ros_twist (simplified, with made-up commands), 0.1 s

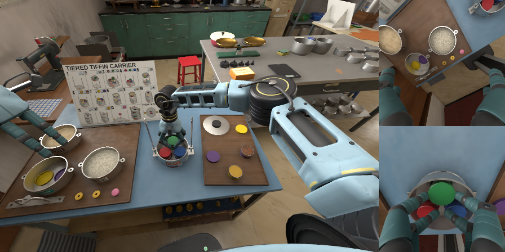R 503 -43 61, -15 3 -99, -19 -98 0, 45, tips 19 -30 131, 19 31 131, -19 12 128, -19 -12 127. L 444 291 293, 0 0 -100, -68 -73 0, 112, tips 19 86 119, 19 -87 118, -19 -85 119, -19 86 119. Base. Head -15 48. Camera 130 -19 582, 64 -17 -75, -26 -97 0

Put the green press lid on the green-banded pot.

right_twist: {linear: {x: 0.000, y: 0.000, z: 0.000}, angular: {x: 0.00, y: 0.00, z: 0.00}}
right_gripper: {position: 0.047}
right_thumb: {thumb_x: 0.000, thumb_y: -0.011, thumb_z: 0.000}
right_index: {index_x: 0.000, index_y: 0.032, index_z: 0.000}
right_middle: {middle_x: 0.000, middle_y: 0.022, middle_z: 0.001}
right_ring: {ring_x: 0.000, ring_y: -0.022, ring_z: 0.001}
left_twist: {linear: {x: 0.000, y: 0.000, z: 0.000}, angular: {x: 0.00, y: 0.00, z: 0.00}}
left_gripper: {position: 0.112}
left_thumb: {thumb_x: 0.000, thumb_y: 0.000, thumb_z: 0.000}
left_index: {index_x: 0.000, index_y: 0.000, index_z: 0.000}
left_middle: {middle_x: 0.000, middle_y: 0.000, middle_z: 0.000}
left_ring: {ring_x: 0.000, ring_y: 0.000, ring_z: 0.000}
cmd_vel: {linear: {x: 0.000, y: 0.000}, angular: {z: 0.00}}
head: {pan: 0.00, tilt: 0.00}
